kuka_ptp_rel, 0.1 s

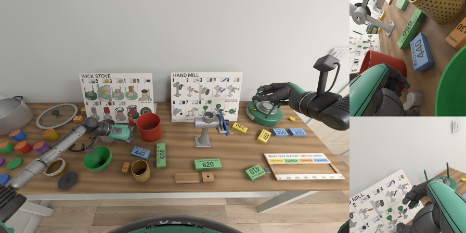R joints -26 66 24 134 37 -48 107, 469 -300 360, 57 59 -57, 71 -70 -1, 36, tips 15 21 124, 24 72 126, 6 72 125, -10 40 66, -21 39 60. L joints 27 40 -36 68 89 -57 -103, 505 255 30, 35 -1 -94, -1 100 -1, 26, tips 15 -18 124, 16 -75 125, 6 -44 74, -10 -40 66, -21 -39 60. Torso joints 448. Base. Head 0 46. Camera 82 0 648, 70 0 -72, 0 -100 0

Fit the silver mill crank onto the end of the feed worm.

R: PTP_REL {A1 0.07, A2 0.07, A3 -0.09, A4 -0.06, A5 0.00, A6 0.03, A7 0.04}
R: GRIP(36.0)
L: PTP_REL {A1 0.24, A2 -0.44, A3 -0.05, A4 -0.83, A5 0.00, A6 0.00, A7 -0.49}
L: GRIP(26.3)
